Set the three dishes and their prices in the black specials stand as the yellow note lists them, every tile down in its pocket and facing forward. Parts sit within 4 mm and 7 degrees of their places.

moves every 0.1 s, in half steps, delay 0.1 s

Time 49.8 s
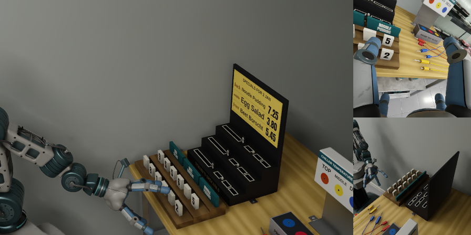C529 R483746544591542500490521403160t500407658i593500658m500593658r407500658e371670538

hold
R500494500
R500480500e498482499
R500464500e500464500
R501452498e498454499
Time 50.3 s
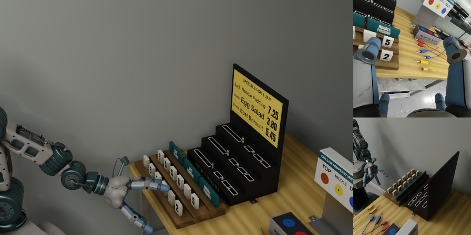C529 R483743544591542500490521403160t500407658i593500658m500593658r407500658e371669538

R500500500e508492502
Re502520501
hold
hold
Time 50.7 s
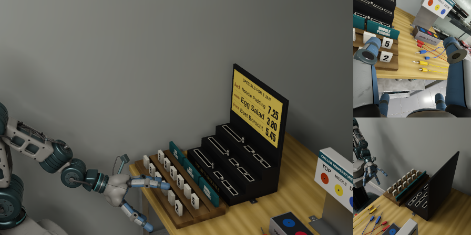C529 R483742544590543500490521403160t500407658i593500658m500593658r407500658e371666538

hold
hold
B502500504
B508500516
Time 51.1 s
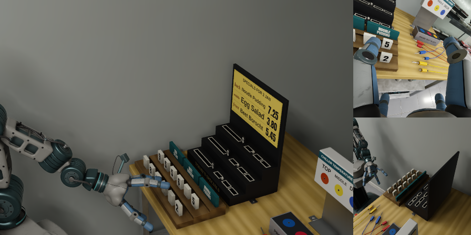C529 R483742545591542500490521403160t500407658i593500658m500593658r407500658e370666538

B516500532
B524501547
R501500502 B530502558
B535502566
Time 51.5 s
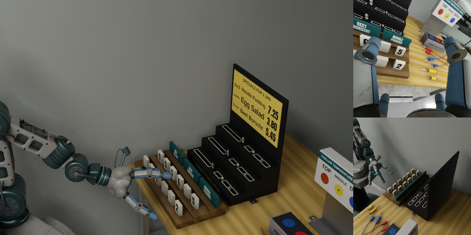C529 R484742559590542510500521402160t500407658i593500658m500593658r407500658e373666540

B537502568
B537502570
B536502569
B533502563
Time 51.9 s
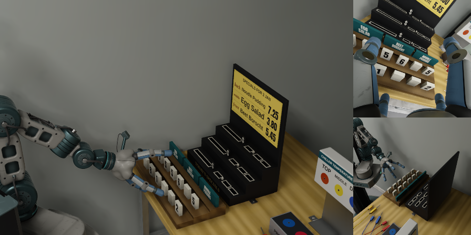C529 R483742585587543526518521404160t500407658i593500658m500593658r407500658e377666546

B528502553
B522501540
B514501525
B506500510
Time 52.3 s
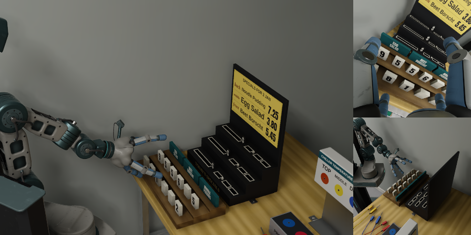C529 R477742609581542541535521409160t500407658i593500658m500593658r407500658e380666551

R501500496
hold
hold
hold
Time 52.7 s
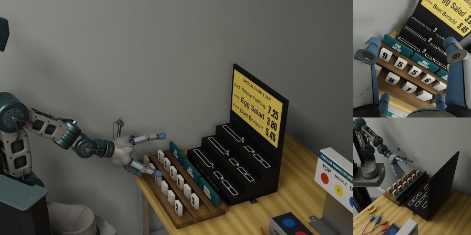C529 R477742610581542541536521409160t500407658i593500658m500593658r407500658e380666552

hold
R501498501494498497500t500511500i490500500m500490500r510500500
R502496504485496492500t500512500i488500500m500488500r512500500
R506494511469492486500t500511500i489500500m500489500r511500500
R511494521456488480500t500511499i490500499m500490499r510500499
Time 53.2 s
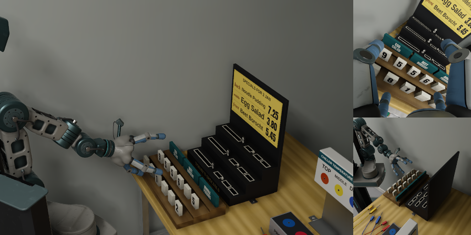C529 R477741610581542540537516409150t500416658i585500658m500585658r415500658e380666552

R517490529441482479500t500511500i489500500m500490500r511500500
R522488536424476483500t500511500i489500500m500489500r511500500
R533486541415470493500t500512500i489500500m500489500r511500500
R543488542411464503500t500511500i489500500m500489500r511500500
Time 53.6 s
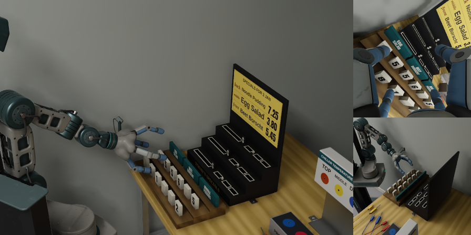C529 R481739615582547532548472417124t500430658i573500658m500573658r427500658e384666557

R553490534410456516500t500511500i489500500m500489500r511500500
R561490522411448525500t500512500i489500500m500489500r511500500
R572496503418442531500t500512500i489500500m500489500r511500500
R580502483425436535500t500512500i488500500m500488500r512500500e594518569
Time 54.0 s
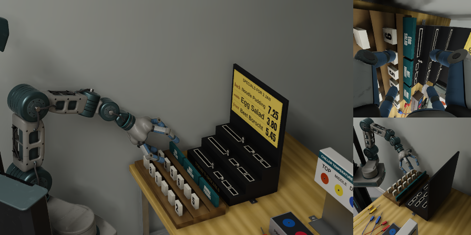C529 R491738622569570517571438467097t500444658i560500658m500560658r440500658e393667570

R583508459437430535500t500512500i488500500m500488500r512500500
R584514439448426531500t500513500i488500500m500488500r512500500
R585518420460424521500t500513500i487500500m500487500r513500500
R581520406471422511500t500512500i487500500m500487500r513500500
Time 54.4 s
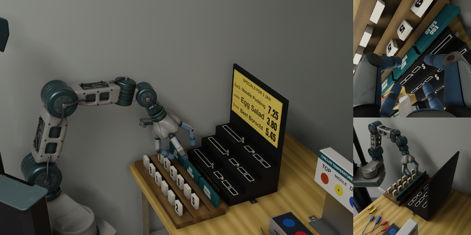C529 R505739616547588507585453526071t500458658i547500658m500548658r453500658e413671582

R571518394480422504500t500506500i487500500m500487500r513500500
R562518392487426499500t500503499i495500499m500495499r505500499
R550516405493438499500t500512496i484500494m500484494r516500494
R538514421496452499500t500503499i495500498m500495498r505500498
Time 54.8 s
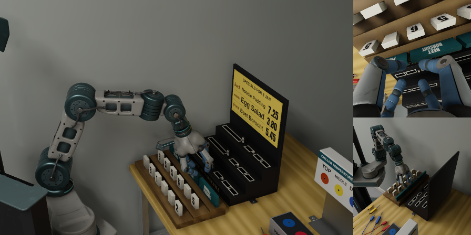C529 R522744593534593512553470579042t500471658i532500658m500532658r468500658e429673579

R524510446499468499500t500507497i487500495m500487495r513500495
R514506467500482497500t500497502i503500502m500503502r497500502
R505502486t500502499i496500499m500496499r504500499
R501500496500498500500t500494502i506500503m500506503r494500503
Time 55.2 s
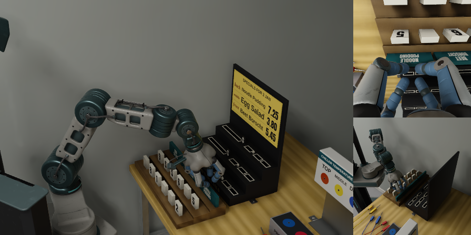C529 R528746581531593519530472591025t500478655i521500654m500522654r479500654e438675574

hold
Rt500496502
hold
R500506500i501500501m500501501r499500501
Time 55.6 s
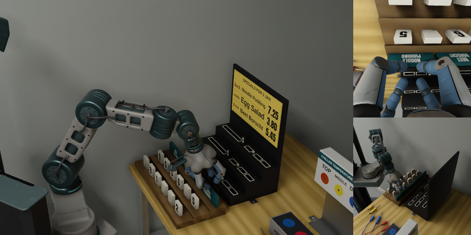C529 R528746580531593519529472591035t500473657i526500657m500527657r474500657e439675574

R500516500
R500528500
R501534499
R501534499
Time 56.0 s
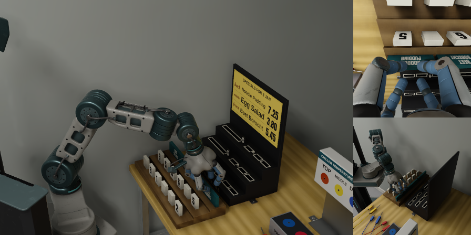C529 R528749580531593519530472591036t500473658i528500658m500528658r472500658e439675574

R500530500e504496504
R499522501t500506500i489500500m500489500r511500500
R501514501
Rt500506500i494500500m500494500r506500500
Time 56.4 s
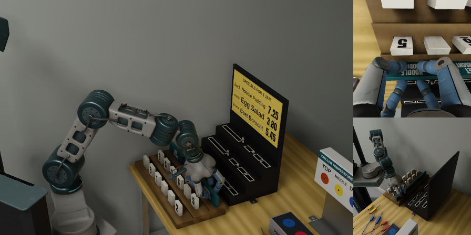C529 R528756580531593519530472591033t500474658i525500658m500526658r475500658e440675574

Rt500501499i498500499m500498499r502500499
R500502500t500504498i493500497m500493497r506500497
Rt500507496i488500494m500488494r511500494
Rt500508496i486500493m500486493r513500493
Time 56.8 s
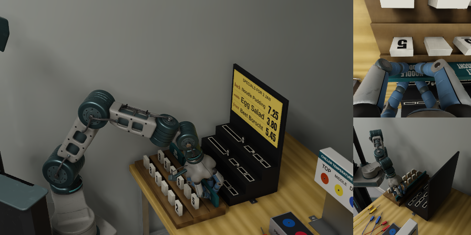C529 R528756580531593519530472591025t500478658i521500658m500521658r479500658e440676574

Rt500507497
Ri488500494m500488494
R501498501r512500495
R501490501t500506498
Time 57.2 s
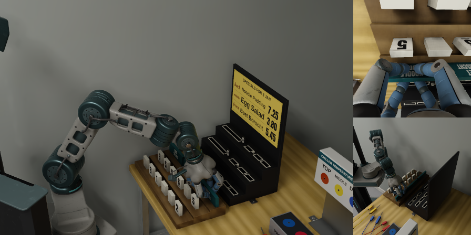C529 R528757580530593519530472591020t500480656i520500657m500519657r481500657e440676574

R501476501499502499500
R501452501496502499500
R503430503493502499500
R508412509492502500500
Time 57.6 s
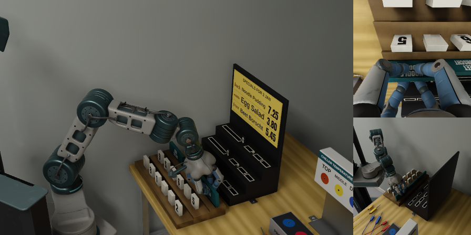C529 R528751581531594517530473591020t500480657i520500657m500519657r482500657e439674575

R510406519492500500500
R509416535492500500500i487500494m500490495r510500495
R507434549
R507460570496500499500
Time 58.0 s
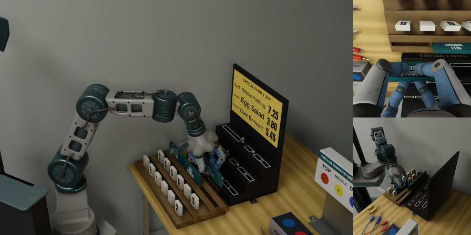C529 R530735583531594512531478593020t500480657i520500657m500518657r482500657e438672579

R510480584
R511494601
R516498608501500499500
R522500614504500498500
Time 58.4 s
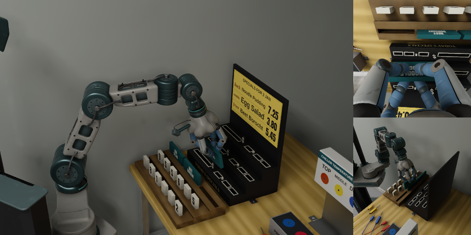C529 R532727602531594509531481593020t500480657i520500657m500518656r482500657e441673585

R525500616507500498500e538528542
R529502617508498497500m501490496
R533502619510498498500
R541500610510498498500m501490496
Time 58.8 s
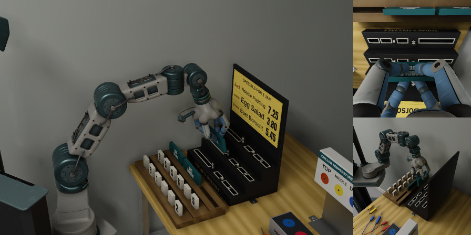C529 R537727626532594513530477592020t500480657i520500657m500518656r482500657e449678594

R548502597510498498500i486500493m501490495
R544502580508498497500m501490495
R542506561507498498500m502490495
R538514542m502491496
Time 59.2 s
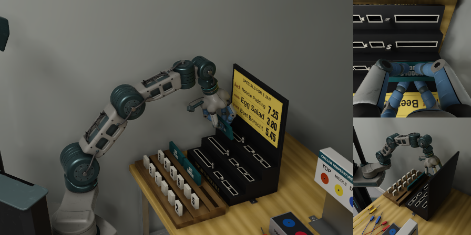C529 R545728647533593518529472591020t500480657i520500657m500518657r482500657e462685603

R534522525m502491496
R523520513m502491496
R513514506m502491496
R507506501501500499500m502491496
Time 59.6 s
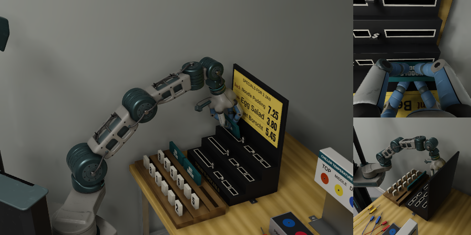C529 R552731654532592520529470591020t500480657i520500657m500518657r482500657e470689606

Rm502491496
Rm502491496
Rm502491496
Rm502491496
R500500500499500501500t500505497i488500494m502493497r508500496
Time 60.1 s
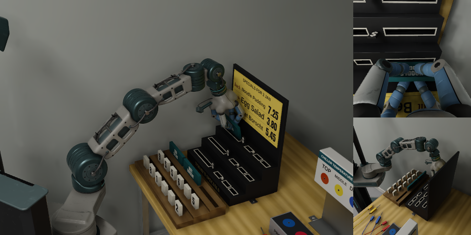C529 R553732654533592520529470591020t500480657i520500657m500518657r482500657e471690606

R499502501497498503500t500504498i490500495m502494497r506500497
R500506500496498504500m502495498
R499510499t500503499i491500496m502495498r505500498
R503510500499500499500m502495498
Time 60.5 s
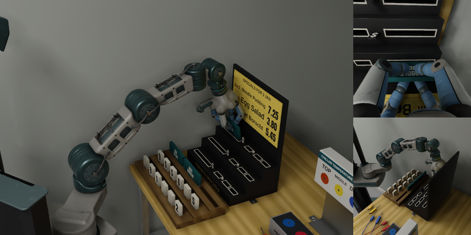C529 R553733654531593519529472592020t500479657i520500657m500519657r482500657e472690607

R503510503503500494500i492500496m502496498r504500498
R503510503505500491500m502496498
R504510501504500493500m502496499
R504510501503500494500m502496499
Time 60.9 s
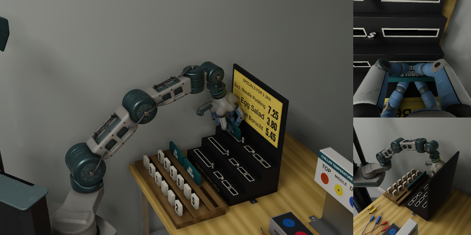C529 R553735654534592520528470591021t500479657i520500657m500519657r481500657e470690607

R504512501501502496500t500503499i492500497m502496498r504500498e487508502
R501510501m502495498e492510503
R501506501m502495498
Rm502495498
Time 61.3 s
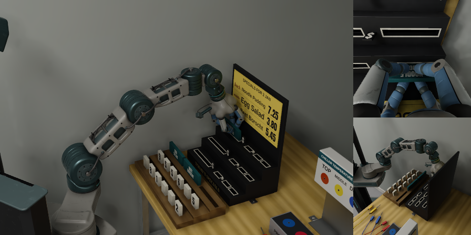C529 R554737654537591521527468591021t500480657i520500657m500520657r481500657e468691607

R501506501t500502499m502495498
Rm502495498
Ri493500497m502495498
R501506501500500497500t500501500i496500499m501497499r503500499
R501504501504500493500t500501500i499500500m500499500r501500500
R500500500504500493500t500498500i502500500m500502500r498500500
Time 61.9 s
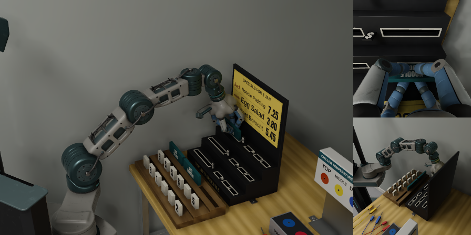C529 R554737654538590521527467591022t500479657i520500657m500520658r480500657e467691607

R500500500503500494500t500496500i504500500m500504500r496500500
R501500501t500494500i506500500m500507499r493500499
Rt500493500i507500500m500506499r493500499
Rt500497501r496500500
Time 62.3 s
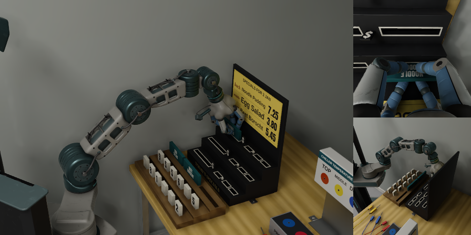C529 R554737655541588523526465590032t500474657i525500657m500526658r475500657e465691606

Ri502500500m500501500
hold
R500496500
R500486500
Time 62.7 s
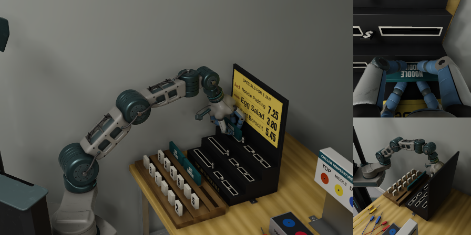C529 R554737655541588523526465590037t500472658i528500657m500528657r472500657e465691606

R494474500
R485460502501500501500
R465458503
R443468500502500504500
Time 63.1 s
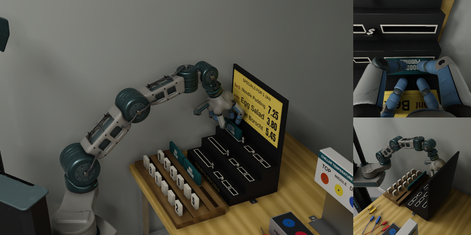C529 R552731655540588523526464590036t500472658i528500657m500528657r472500658e464689606

R419488495503500505500
R400506486502498507500
R388522478502498510500
R387536471501500511500
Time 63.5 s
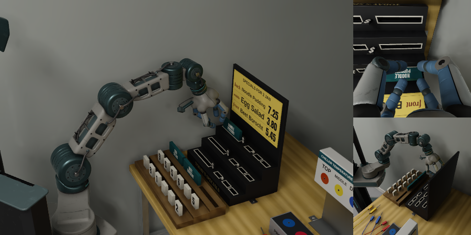C529 R534729653537589525526464589036t500472658i528500657m500528657r472500658e450682602

R393548463499500510500
R397554459498498511500
R408552458496500510500
R427546461498500509500e447492469
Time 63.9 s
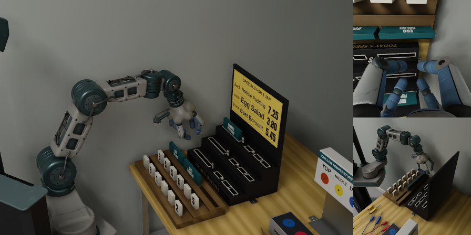C529 R514738647531591526528465589036t500472658i528500657m500528657r472500658e431676594

R449536470497500506500
R468524479497500506500
R485514489
hold
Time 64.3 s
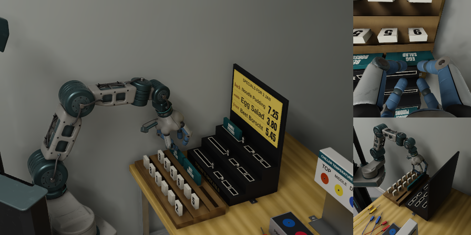C529 R501746640527593525530468590036t500472658i528500657m500528657r472500658e422674588

hold
hold
hold
R500510500
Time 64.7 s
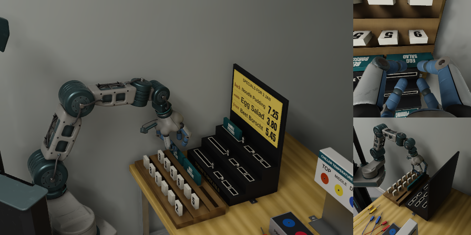C529 R501747640527593524530468590036t500472658i528500657m500528657r472500658e422674588

R500522500
R500532500
R500534500
R500532500
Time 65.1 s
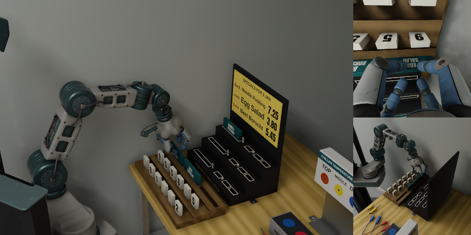C529 R501751640526593524530468590036t500472658i528500657m500528657r472500658e423675589

R500524500t500506500i495500500m500494500r506500500
R500516500t500502499i499500499m500499499r502500499
R500510500t500505498i493500498m500494498r507500498
Rt500505500i496500500m500496500r505500500
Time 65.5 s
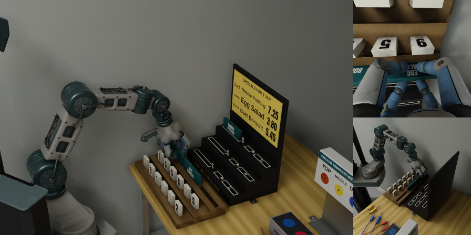C529 R501756640527593524530468590030t500476657i525500657m500525657r475500657e424675589

Rt500503501i492500501m500497501r503500501
R500500500t500497501i498500501m500501501r498500501
Rt500501499i500500499m500499499r502500499
Rt500505498i496500497m500494497r507500497
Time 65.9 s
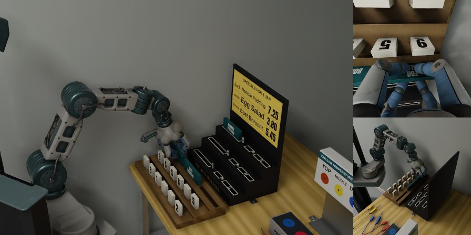C529 R501756640527593524530468590027t500477658i521500658m500523657r477500658e424675589

Rt500508497i491500495m500489495r511500495
Rt500508497i489500495m500489495r512500495
R500494500
R500486500i491500496r509500496
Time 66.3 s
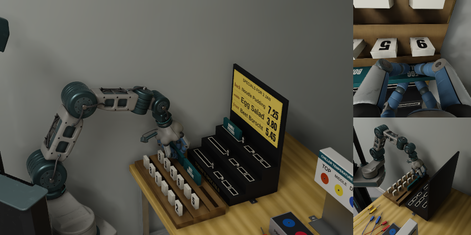C529 R501757640526593524530468590021t500480657i520500656m500520656r481500656e424676589

R501472501m500491496r509500496
R500456503
R506444511499500499500
R518442522
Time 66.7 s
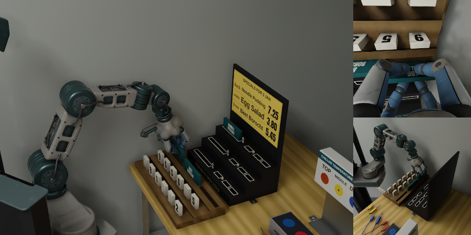C529 R501749640527593524530468590020t500480657i519500656m500520656r481500656e423674589

R540450530499500501500
R567464533
R591482528499500504500
R609496517497500506500
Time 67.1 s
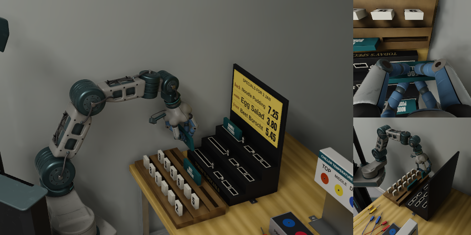C529 R509740645526594523530469590020t500481657i519500656m500520656r481500656e430676594

R615504506500500506500
R612510501500500506500e619542518
R589512499e597538512
R558510501500498503500
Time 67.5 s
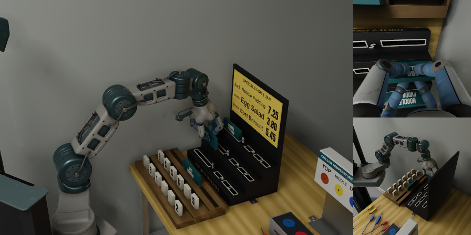C529 R532741648522595521532472591020t500481657i519500656m500520656r481500656e454683600

R530504503
R513500501
Rm501492497
R499500499
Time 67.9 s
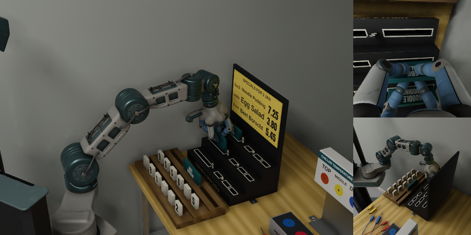C529 R540742648521596521531473591020t500481657i519500656m500520656r481500656e464687601

hold
Rm501492497
R501502501497500503500m501493497
R503506500496500507500t500507497m501493497
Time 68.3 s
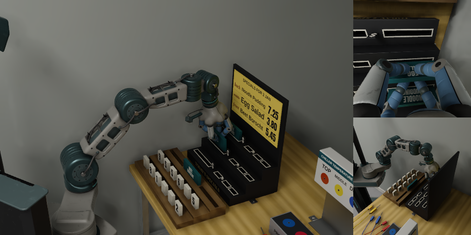C529 R540742648521595521531473591020t500481657i519500656m500519656r481500656e464687601

R503510500m501493497
R501510499499500501500m502492497
R499510501m502492497
R500510500m502492497
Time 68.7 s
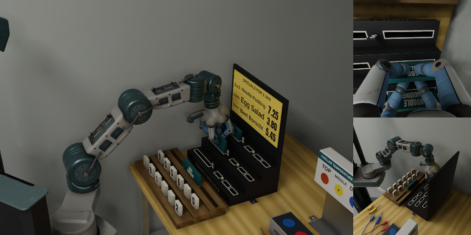C529 R540744648518596520532476591020t500481657i519500656m500519656r481500656e467688601

R500512500m502493496
R499514501m502493496
R501512501m502493496
R501512501m502493497
